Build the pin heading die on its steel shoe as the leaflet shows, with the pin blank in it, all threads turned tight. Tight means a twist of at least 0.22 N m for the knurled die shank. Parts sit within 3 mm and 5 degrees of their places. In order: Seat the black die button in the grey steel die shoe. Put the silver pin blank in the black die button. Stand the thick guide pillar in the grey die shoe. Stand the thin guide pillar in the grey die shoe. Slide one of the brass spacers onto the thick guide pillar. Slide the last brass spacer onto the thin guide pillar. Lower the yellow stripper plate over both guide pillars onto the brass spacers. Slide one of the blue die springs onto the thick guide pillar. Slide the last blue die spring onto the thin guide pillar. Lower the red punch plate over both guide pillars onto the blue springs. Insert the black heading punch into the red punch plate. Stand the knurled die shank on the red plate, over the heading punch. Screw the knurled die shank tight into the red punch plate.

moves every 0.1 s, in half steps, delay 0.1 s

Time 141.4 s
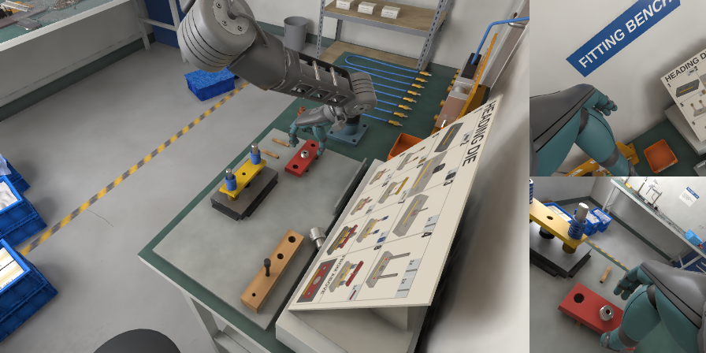C547 R525650409500600500417500556062t515508624i524586626m506586625r490540566e479554372 L580541417500600499417501556096t515512623i521394624m504394625r487393622e611501507

R490536492498500502500
R496532499
R500520500500500500500
hold
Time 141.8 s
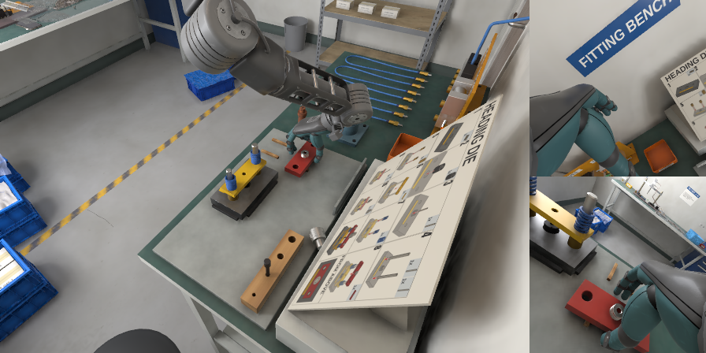C547 R524657408499600500417500556062t515508624i524586626m506586625r490540566e480557374 L580541417500600499417501556096t515512623i521394624m504394625r487393622e611501507

hold
hold
Rt500505500i500495500m500495500
R500500500
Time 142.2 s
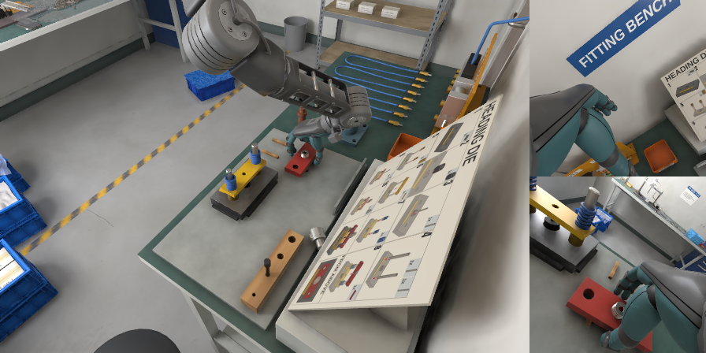C547 R524657408500600500417500556060t515509624i524585626m506585625r490540566e480557374 L580541417500600499417501556096t515512623i521394624m504394625r487393622e611501507

R500500502t500505500m500495500
Rt500504500i500495500m500495500
Rt500504500i500495500m500495500
Rt500504500i500495500m500495500
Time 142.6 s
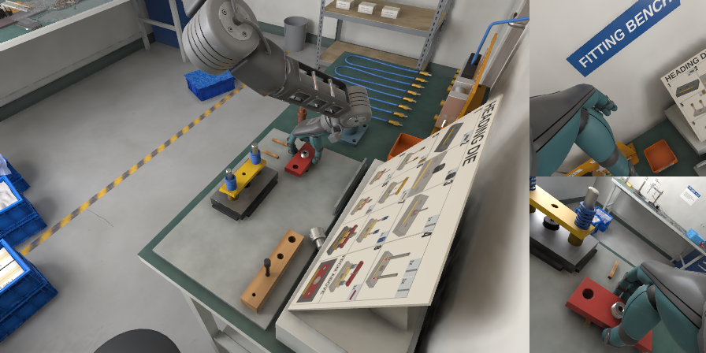C547 R524657408500600500417500556048t515515624i524578626m506578625r490540566e480557374 L580541417500600499417501556096t515512623i521394624m504394625r487393622e611501507

Rt500499500i500499500m500499500
Rt501514498i499493499m500494498r500500498
Rt502530493i499486497m499487496r500500497
Rt504540487i498481495m499482494r500500497
Rr500500497
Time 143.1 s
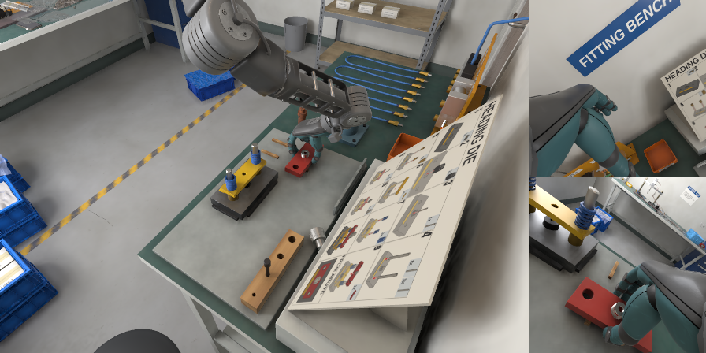C547 R524657408500600500417500556044t515517624i524576625m506576625r490540563e480557374 L580541417500600499417501556096t515512623i521394624m504394625r487393622e611501507

Rt504540487i498479495m500480494r500500497
Rr500500497
Rt503539487r500500497
hold
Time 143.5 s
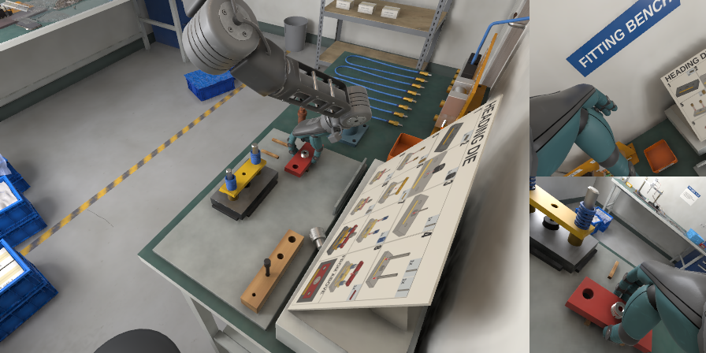C547 R524657408500600500417500556044t515517624i524576625m507576625r490540560e480557374 L580541417500600499417501556096t515512623i521394624m504394625r487393622e611501507

R500496498r500501497
R500476498500504500500
R497452497500510500500
R487438488500532500500r500501499
